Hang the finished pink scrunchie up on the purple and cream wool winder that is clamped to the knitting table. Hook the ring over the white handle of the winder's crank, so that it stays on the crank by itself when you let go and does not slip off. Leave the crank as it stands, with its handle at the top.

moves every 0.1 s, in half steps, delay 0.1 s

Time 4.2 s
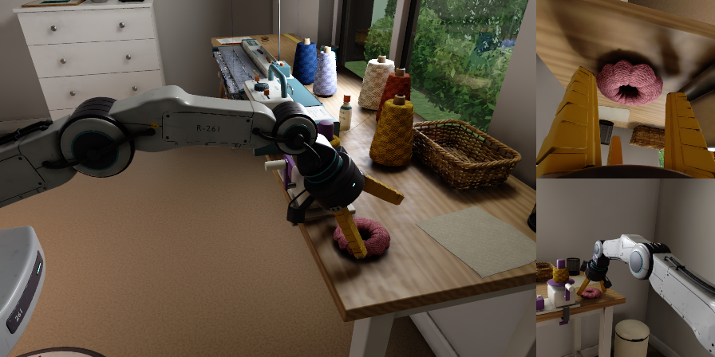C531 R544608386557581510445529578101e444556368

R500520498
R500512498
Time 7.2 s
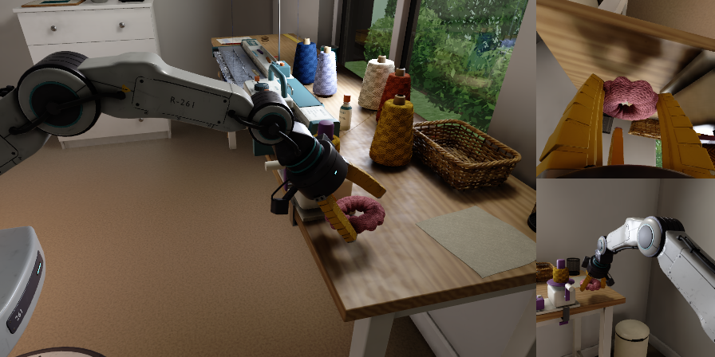C531 R537600386564576512447533578081e436539367

R446480506506498473500
R440478507507496469500
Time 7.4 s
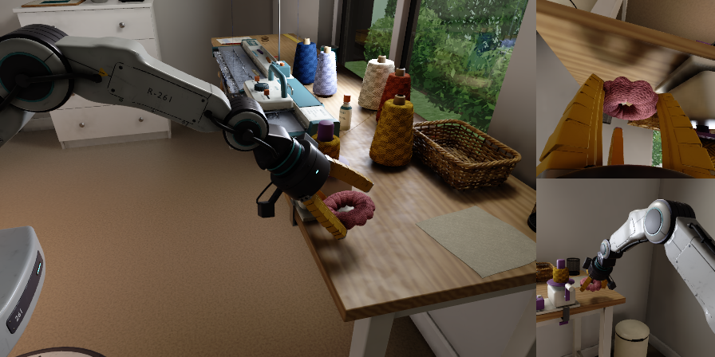C531 R532598386571569514449536578081e430531366

R434476508507496467500
R432476508509496464500
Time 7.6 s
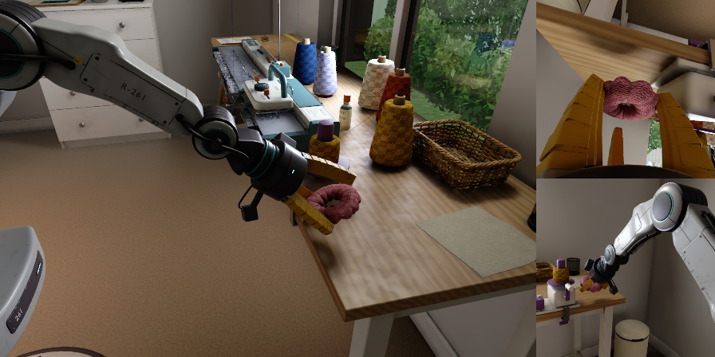C531 R525595387579560516453540579081e424524366

R433476510509496464500
R433478512509494464500
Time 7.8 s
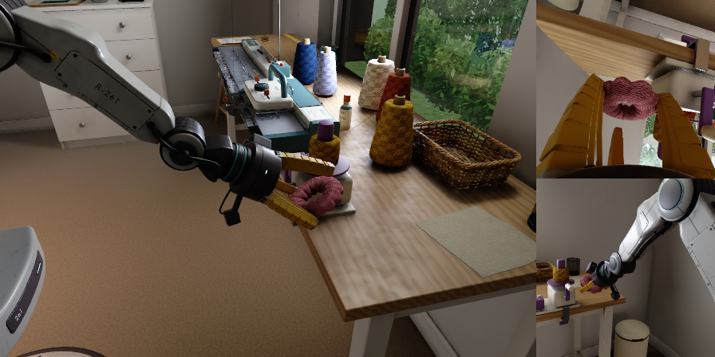C531 R518593388586548519458544579081e419519366

R436478516509494464500
R440482519509494464500
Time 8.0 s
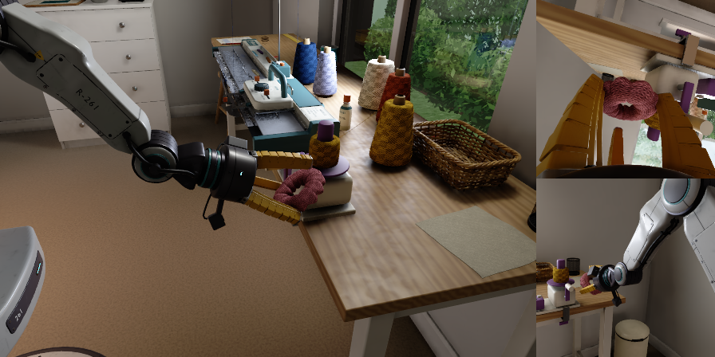C531 R510590390591536522462547580081e415517366

R445484523511492464500
R449490526511492464500
